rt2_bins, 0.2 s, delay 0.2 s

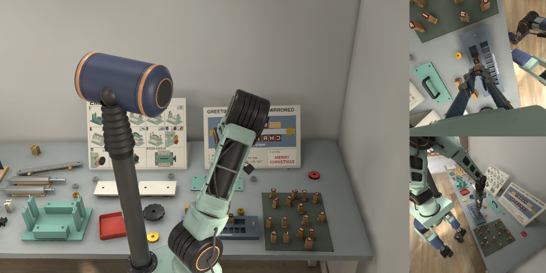R 292 295 917, 0 0 -100, -57 -82 0, 17. Base. Camera -286 -713 2015, 37 73 -58, 88 -47 -4

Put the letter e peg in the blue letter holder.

0 128 128 118 128 128 128 238 128 128 128
